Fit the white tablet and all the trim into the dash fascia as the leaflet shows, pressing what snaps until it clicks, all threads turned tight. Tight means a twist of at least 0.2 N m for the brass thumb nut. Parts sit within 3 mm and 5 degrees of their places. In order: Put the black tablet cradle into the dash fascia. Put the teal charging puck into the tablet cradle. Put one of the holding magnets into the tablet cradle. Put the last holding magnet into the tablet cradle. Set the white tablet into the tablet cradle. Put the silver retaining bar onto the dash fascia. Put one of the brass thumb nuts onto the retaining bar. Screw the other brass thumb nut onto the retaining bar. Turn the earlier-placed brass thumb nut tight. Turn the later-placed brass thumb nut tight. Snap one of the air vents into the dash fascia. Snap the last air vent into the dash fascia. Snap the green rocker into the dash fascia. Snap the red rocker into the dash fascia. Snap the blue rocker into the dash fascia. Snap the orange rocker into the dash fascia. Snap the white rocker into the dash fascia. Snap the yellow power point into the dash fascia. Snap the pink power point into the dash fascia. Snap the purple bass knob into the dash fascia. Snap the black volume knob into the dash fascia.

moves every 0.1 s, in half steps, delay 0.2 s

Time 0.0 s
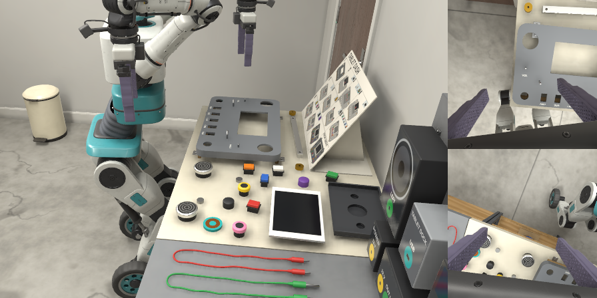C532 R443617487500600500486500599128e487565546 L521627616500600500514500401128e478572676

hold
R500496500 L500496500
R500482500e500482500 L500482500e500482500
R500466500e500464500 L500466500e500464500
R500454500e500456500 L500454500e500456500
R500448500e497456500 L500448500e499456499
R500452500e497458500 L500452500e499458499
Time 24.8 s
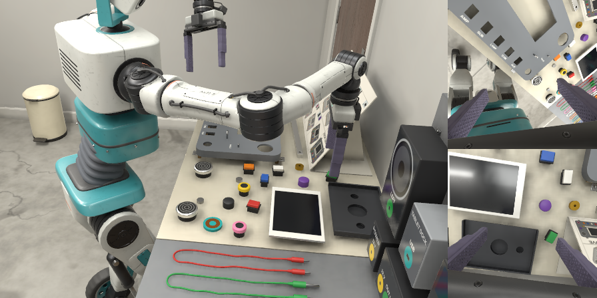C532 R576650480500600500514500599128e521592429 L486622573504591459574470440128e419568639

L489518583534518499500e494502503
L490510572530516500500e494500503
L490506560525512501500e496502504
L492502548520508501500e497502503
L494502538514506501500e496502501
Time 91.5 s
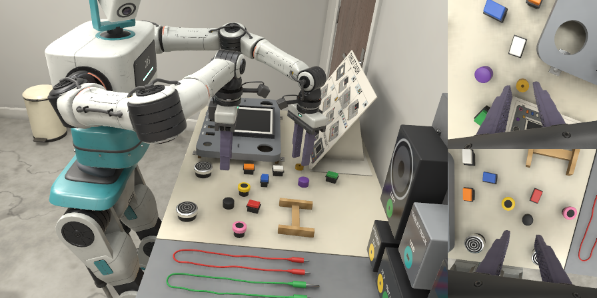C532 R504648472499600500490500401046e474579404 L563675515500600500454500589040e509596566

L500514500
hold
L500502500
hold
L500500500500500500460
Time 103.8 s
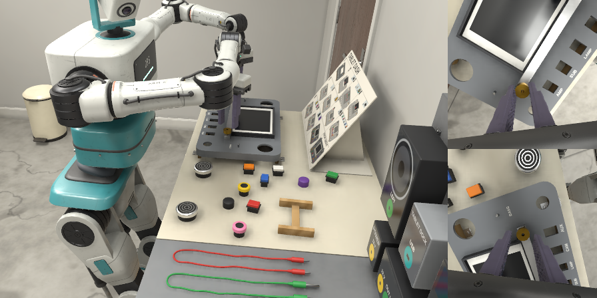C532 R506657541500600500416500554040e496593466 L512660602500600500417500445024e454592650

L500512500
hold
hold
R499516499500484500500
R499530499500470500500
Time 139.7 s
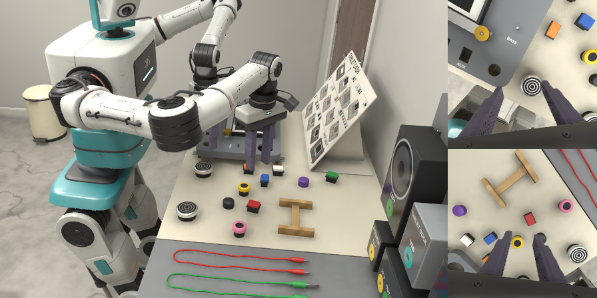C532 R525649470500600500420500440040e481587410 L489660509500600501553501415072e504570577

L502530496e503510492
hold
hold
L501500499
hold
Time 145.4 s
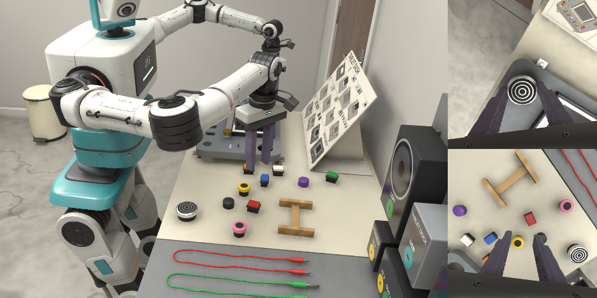C532 R525649470500600500420500440040e481587410 L544665610500600500556500417055e475588639

hold
L499510499
L499520499
L499524499
L499524499
L499528499
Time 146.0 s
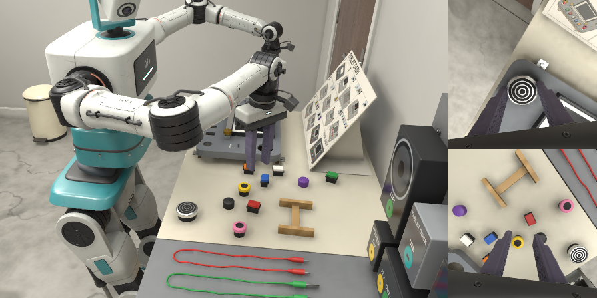C532 R525649470500600500420500440040e481587410 L544668610500600500556500417055e476589639

L497536500
L497538500
L497534500
L497526500
L497518500e501498499
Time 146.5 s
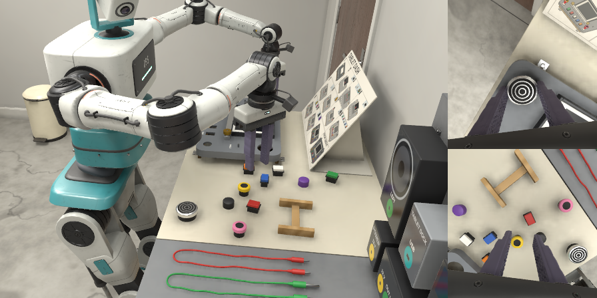C532 R525648470500600500420500440040e481587410 L545668610501600501557500418055e476589639

L499506499
L499498499
L499496499
hold
hold
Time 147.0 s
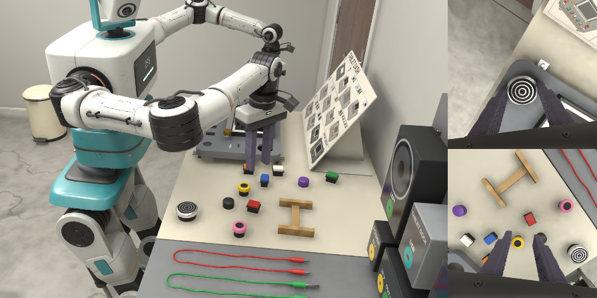C532 R525649470500600500420500440040e481587409 L545668610500600500557500418055e476588639

hold
L500500500500500500500
hold
hold
hold
R500500500500500500532 L500500500500500500515
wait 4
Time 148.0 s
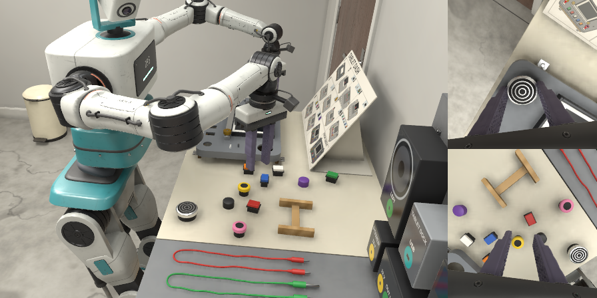C532 R525648470500600500420500440055e481587410 L545668610500600500557500418056e476588638

hold
L500498500
R486498497 L497484500
R468496491 L497468500499500501500
R440506482500502500500 L490446507
R413524473 L481430515
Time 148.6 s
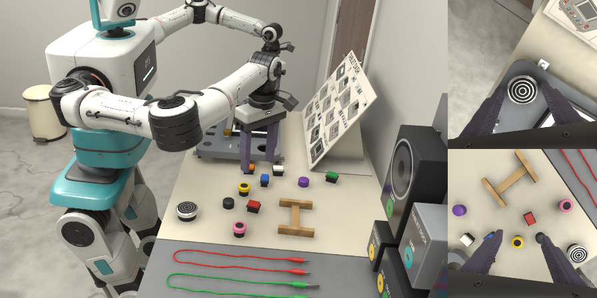C532 R522648470500600500420500440072e480586407 L544665610500600500556500417070e475588639

R398536469501504501500 L478432517
R391542467 L481448515
R391546467500502503500 L487466509
R394546467499502501500 L493480507
R415544475499502501500 L496492504
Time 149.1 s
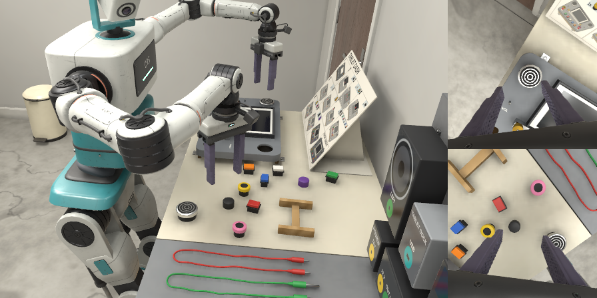C532 R497656462501600500418501442072e464592392 L540650614500600500557500418070e470585642

R438544483500502503500
R466536490e479512489
R486526497e492506494
R497514500e501502501
R500504500
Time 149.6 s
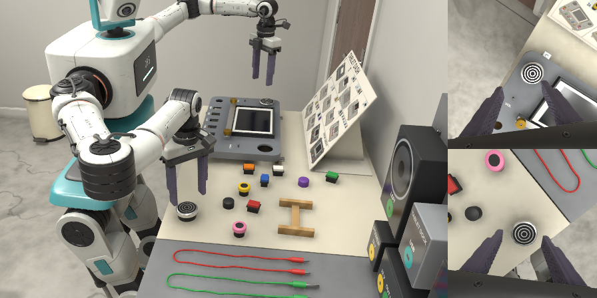C532 R480667457500600500417500444072e455596386 L539648614500600500557500418070e469585642

hold
hold
R500518500
R497536500
R497536500
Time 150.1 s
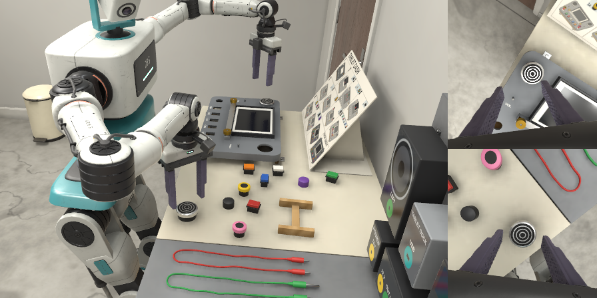C532 R480670457500600500417500444072e455597386 L539648614500600500557500418070e469585642

R500526500
R500514500
hold
hold
R500500500500502500460
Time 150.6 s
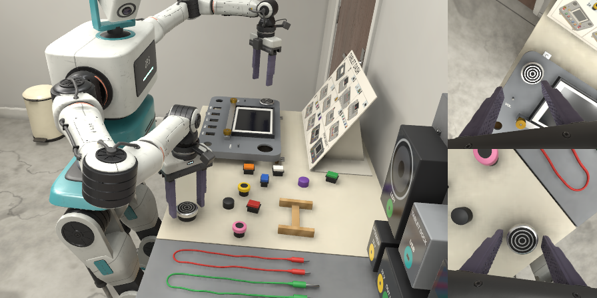C532 R479676457500600500418500443072e456600386 L539648614500600500557500418070e469585642

R500500500500502500460
R500500500500500500460
hold
R500500500500500500460
R500500500500500500490
R500498500500500500490
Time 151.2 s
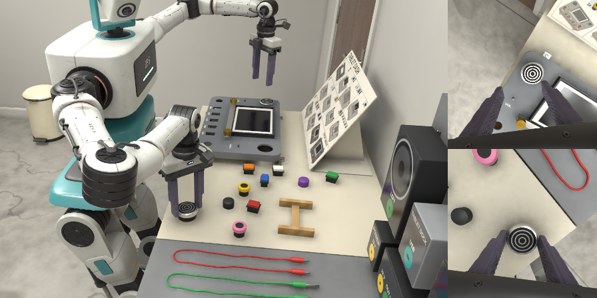C532 R479676457500600500417500444056e456600386 L539648614500600500557500418070e469585642

R507484502500500500490
R522470504
R552464507
R583460511
R603464515e554476538
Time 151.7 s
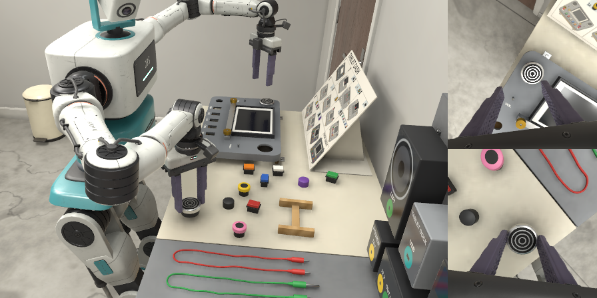C532 R485671458500600500417500444056e458598388 L539648614500600500557500418070e469585642

R610468516 Le501494499
R610468516500500497500
R606470515
R586478511 L500500500
R565484509
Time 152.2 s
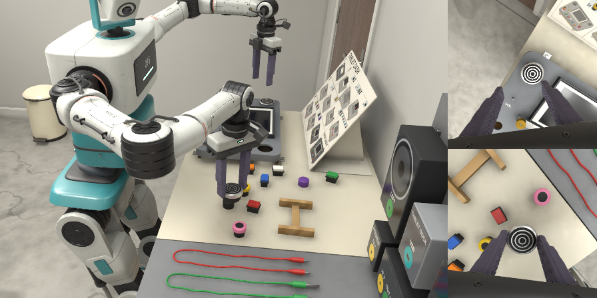C532 R514661462499600500417499444056e473592399 L539648614500600500557500418070e469584642

R539490505
R521494502
R510496502
hold
hold
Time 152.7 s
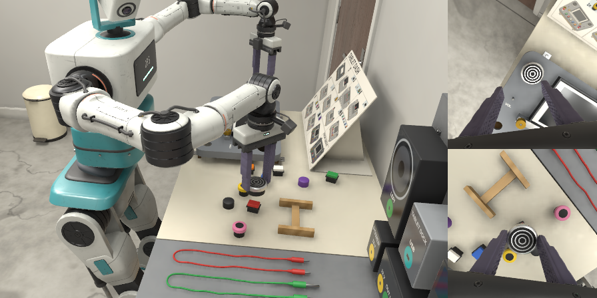C532 R525659463500600500417500444056e478592404 L539648614500600500557500418070e469584642

hold
B500500503
B500500513
B500500528
R500500503 B500500542
L498502504 B500500553
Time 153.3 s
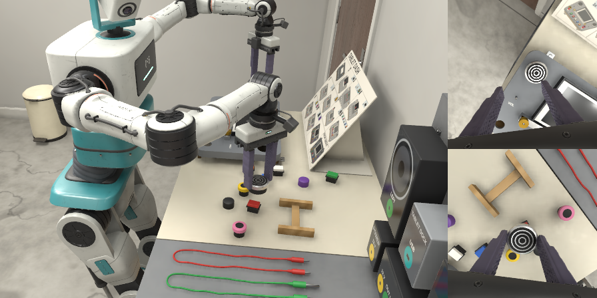C532 R527659468500600500420500441056e483592407 L535648619500600500560500420070e464584644

B500500561
R501500501 L499500501 B500500567
B500500571
B500500571
B500500567
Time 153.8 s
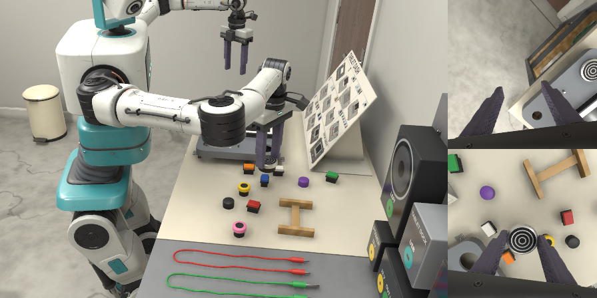C532 R535659497500600500436500423056e507592427 L506648646500600500577500437070e432585653

B500500561
B500500552
B500500540
R500500497 B500500527
L503500497 B500500513
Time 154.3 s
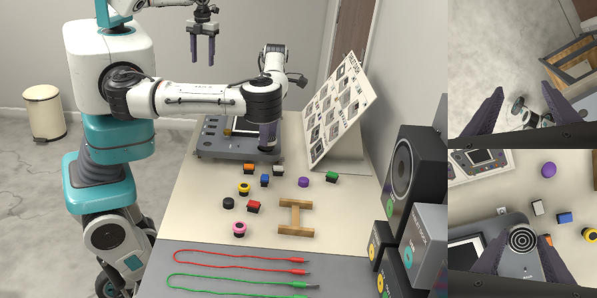C532 R537659524500600500454500411056e524592450 L476648663500600499589500455070e402585653

R500500497
hold
hold
L500500500
hold
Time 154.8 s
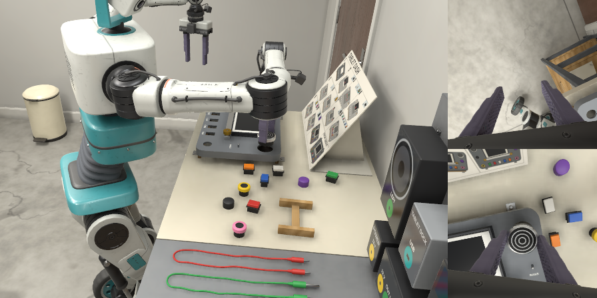C532 R536659526500600500456500410056e526592452 L473648664500600500590500457070e399585653

hold
R500512500
R499522499
R499524499
R500520500
R500516500
R500512500
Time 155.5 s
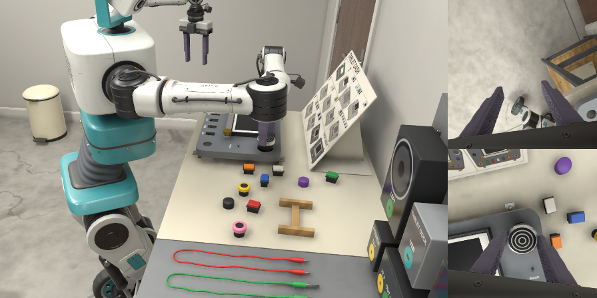C532 R536663526500600500456500410056e526594452 L473648664500600500590500457070e399585653

hold
hold
hold
R500510500
R500520500
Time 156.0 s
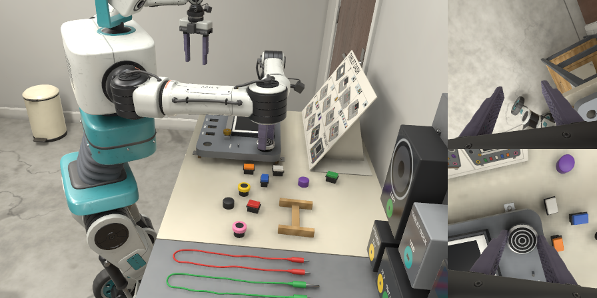C532 R536665526500600500456500410056e526595452 L473648664500600500590500457070e399585653

R500524500
R500522500
R500528500
R499536499
hold
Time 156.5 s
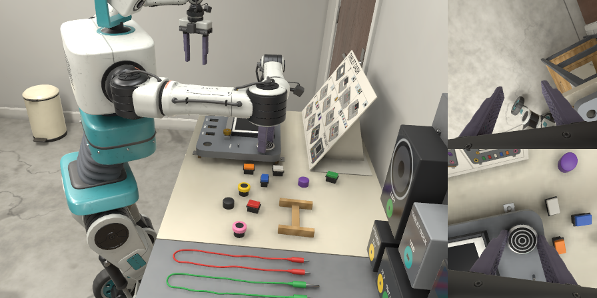C532 R536668526500600500456500410056e526596452 L473648664500600500590500457070e399584653

hold
R500526500
R500516500
R500506500
R500498500
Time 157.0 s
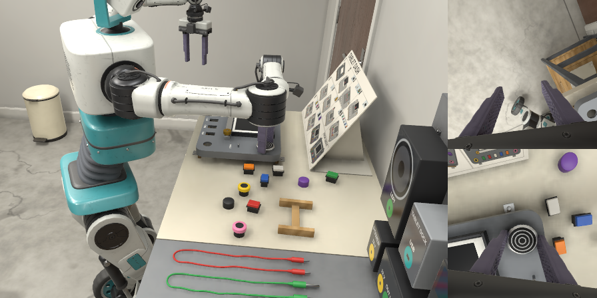C532 R536668526501600500456501410056e526596452 L473648664500600500590500457070e399585653

R500496500
hold
hold
hold
R500500500500500500500
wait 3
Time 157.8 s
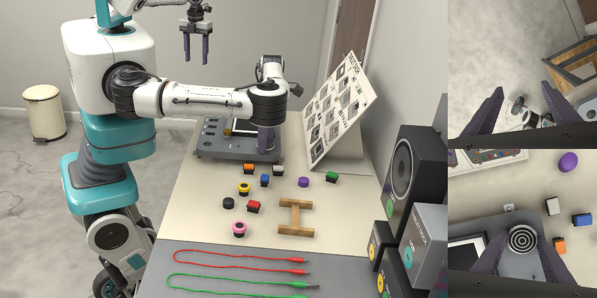C532 R536668526501600500456501410056e526596452 L473648664500600500590500457070e399584653

R500500500500500500514
hold
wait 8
R501494499500498500500
R509476495501492501500
R526466487501478501500
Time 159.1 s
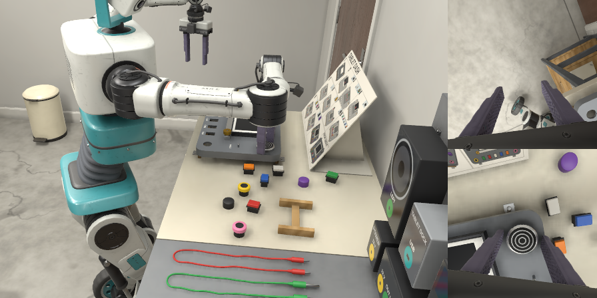C532 R536668526501600500457501410070e526596452 L473648664500600500590500457070e399585653

R555470474503452497500
R581480461507430493500
R596490453508418490500
R598498451506414489500
R598500453506412486500
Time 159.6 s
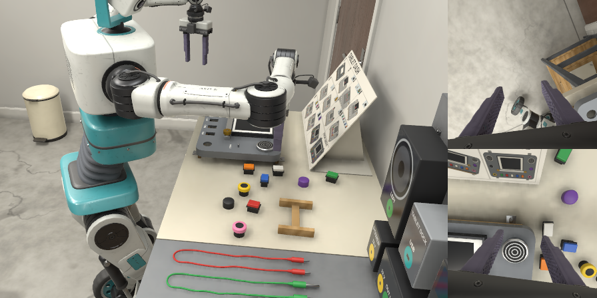C532 R550661519502600505498505400070e524595444 L473648664500600500590500457070e399585653

R598500453505412485500
R598502453504414483500
R588508457504422483500
R569516466502438485500
R548520478502458487500
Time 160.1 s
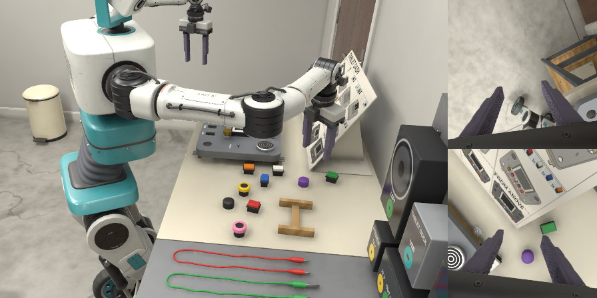C532 R577661506507599514572505431070e523598440 L473648664500600500590500457070e399585653

R523520490500478492500
R507514496500492497500
hold
R500502503
R500502500499500499500
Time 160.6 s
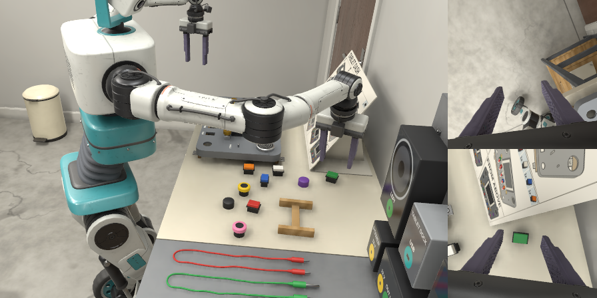C532 R586666501510598518588500453070e523600440 L473648664500600500590500457070e399585653

R500502500
R500500500
R499504501501500501475
R497516500501498501500
R497528500501496501500
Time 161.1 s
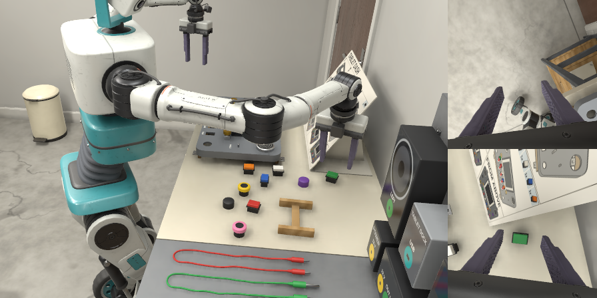C532 R586666502510598518588499453070e523600440 L473648664500600500590500457070e399585653

R497536500
R499536501
R500528500
R500516500
hold
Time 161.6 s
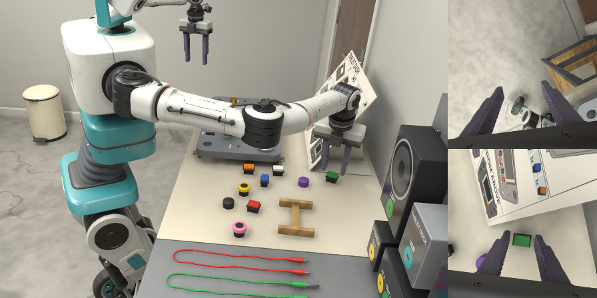C532 R586674502509598519589501454045e523604441 L473648664500600500590500457070e399585653

R500502500
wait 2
R500498500500500500460
R500498500500500500460
R500500500500500500460
hold
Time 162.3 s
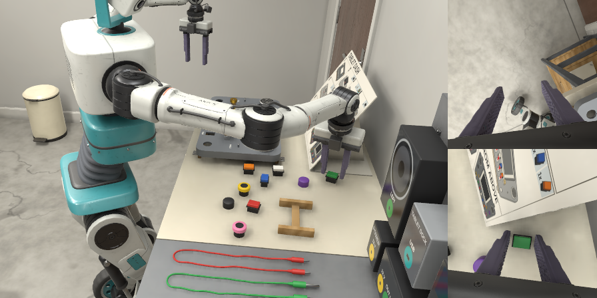C532 R586675502509598519589501454045e523604441 L473648664500600500590500457070e399585653

R500500500500500500460
hold
R500494500
R497476500e501484499
R486454502e496476487
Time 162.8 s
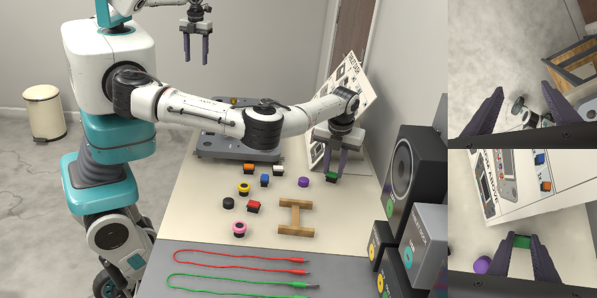C532 R586675502509598519589501454030e523604441 L473648664500600500590500457070e399585653

R462436503e491470470
R437434511
R411448527499496501500
R400468548499494501500
R405478568501492501500
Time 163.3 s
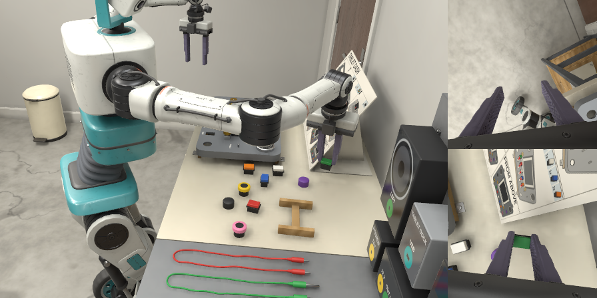C532 R572660505509598518589500455030e520597433 L473648664500600500590500457070e399585653

R413484585500490503500
R418488594500490503500
R422492598501490501500
R425494599501488501500e521490570
R428494599500488500500e519486583
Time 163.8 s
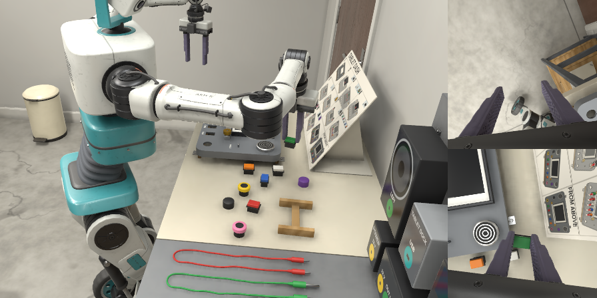C532 R550656525508598519593500462030e524595443 L473648664500600500590500457070e399585653

R429492600500490500500e514490587
R429492600501490501500e509490590
R428492599503488500500
R426494597501488499500
R428492599501488499500
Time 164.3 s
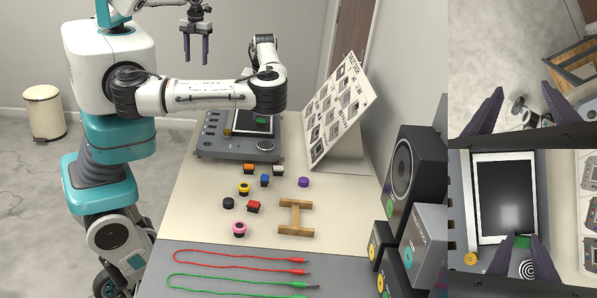C532 R530654553505598519596500472030e527592468 L473648664500600500590500457070e399585653

R429492600501488501500
R429492600501490501500
R429494597503490500500
R431496596501488499500
R437502588501490499500
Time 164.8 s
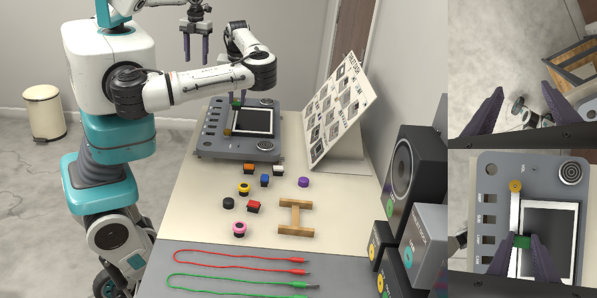C532 R510652581503598519599501483030e521590497 L473648664500600500590500457070e399585653

R452518566503492500500
R471528540
R488526519503498500500
R497518506
R500508500
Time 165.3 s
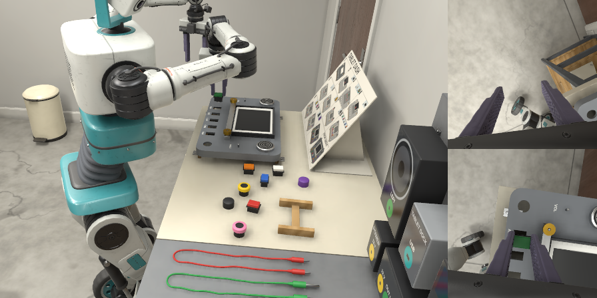C532 R497656599502598520599500490030e512593512 L473648664500600500590500457070e399585653

hold
hold
R499512499
R500524497
R501526499
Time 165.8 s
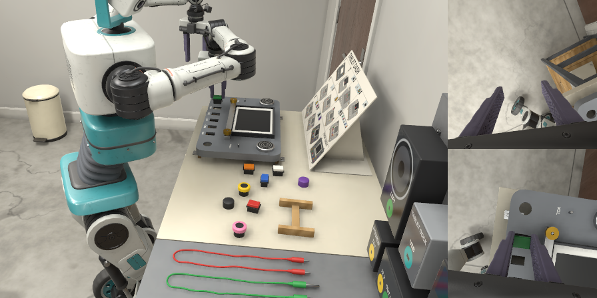C532 R497658599502598521600500490030e513594512 L473648664500600500590500457070e399585653

R501522499
R500516500
R500512500
R500510500499500499500
hold
